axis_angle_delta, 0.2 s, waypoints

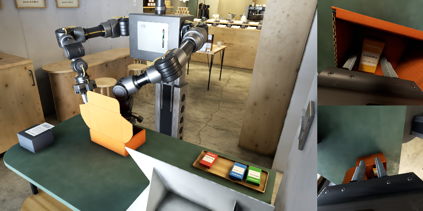R 516 -142 160, -1 24 -97, -100 1 1, 30. L 510 98 20, 0 0 -100, 100 -1 0, 62. Base. Camera 1262 775 672, -77 -49 -42, -55 84 2

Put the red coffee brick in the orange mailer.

right position: 0.0 0.0 0.0; rotation: -0.50 -0.46 0.73 0.9
left position: 0.0 0.0 1.1; rotation: -0.35 0.85 0.39 0.1
base: 0.0 0.0 0.0
